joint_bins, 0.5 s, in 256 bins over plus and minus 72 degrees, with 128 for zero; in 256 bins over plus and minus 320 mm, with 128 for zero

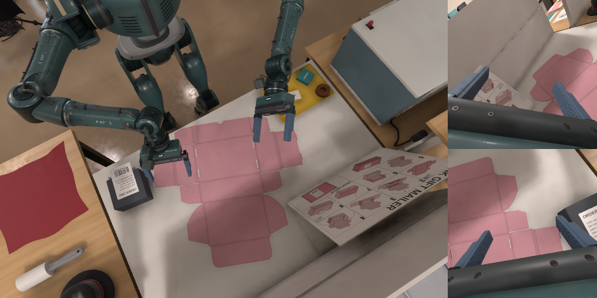R joints 101 33 -103 92 69 -77 82, 595 -180 1027, 48 -17 -86, -34 -94 -1, 110. L joints 88 47 -92 91 48 -12 -9, 669 129 1120, 79 -58 -22, -51 -42 -75, 110. Torso joints 419. Base. Camera 845 -88 1826, -29 11 -95, 48 87 -4

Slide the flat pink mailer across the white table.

128 128 128 128 128 128 128 255 137 121 112 125 159 87 176 255 128 128 128 128
